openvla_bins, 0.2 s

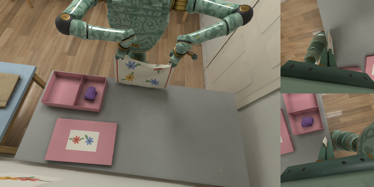R -143 -230 959, -38 28 88, 12 -93 35, 2. L 209 -180 952, -5 35 94, -55 78 -32, 3. Base. Camera 1112, 5 -42 -90

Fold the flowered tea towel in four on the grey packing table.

125 148 138 119 127 128 0 126 148 139 120 126 128 12 128 128 128
